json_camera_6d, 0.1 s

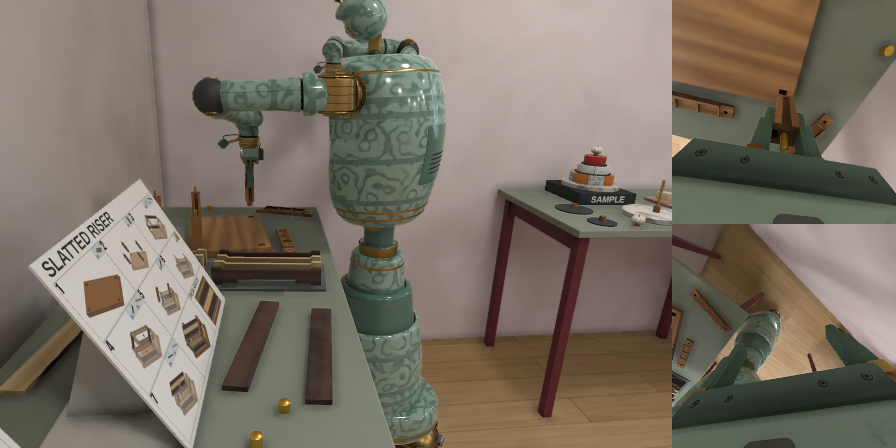R -14 -470 1822, -3 95 31, 46 -26 85, 110. L -284 -135 1518, -4 95 31, -28 -31 91, 27. Base. Camera 485, 4 -95 -31
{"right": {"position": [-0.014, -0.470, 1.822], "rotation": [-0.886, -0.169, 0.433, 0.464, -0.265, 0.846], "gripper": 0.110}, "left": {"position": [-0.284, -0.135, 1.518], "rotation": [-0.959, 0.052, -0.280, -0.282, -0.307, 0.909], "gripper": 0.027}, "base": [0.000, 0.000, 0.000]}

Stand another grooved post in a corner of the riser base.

{"right": {"position": [-0.014, -0.470, 1.822], "rotation": [-0.886, -0.169, 0.433, 0.464, -0.265, 0.846], "gripper": 0.110}, "left": {"position": [-0.284, -0.129, 1.520], "rotation": [-0.959, 0.052, -0.279, -0.281, -0.307, 0.909], "gripper": 0.017}, "base": [0.000, 0.000, 0.000]}
